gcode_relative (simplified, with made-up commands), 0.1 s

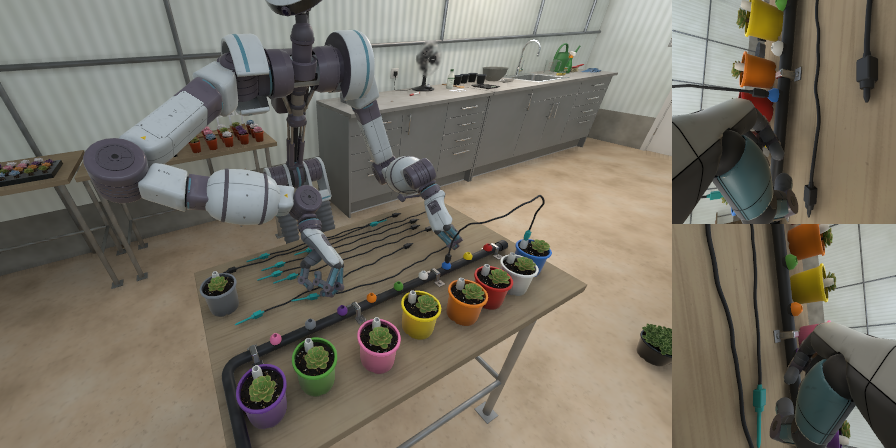R 591 -221 38, 31 -57 -76, 86 52 -3, 11, tips 24 36 133, 26 80 136, 9 54 93. L 605 280 41, 35 55 -76, -82 57 3, 10, tips 24 -36 134, 26 -80 136, 9 -54 93. Base. Camera 1145 -427 637, -75 37 -54, 46 89 -3

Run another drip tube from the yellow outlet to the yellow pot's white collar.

T1 G91 G1 X-0.9 Y-1.6 Z-0.1 A0.0 B-0.1 C-4.0 S10.5
T2 G91 G1 X-2.6 Y5.8 Z0.7 A0.3 B0.2 C4.2 S10.2
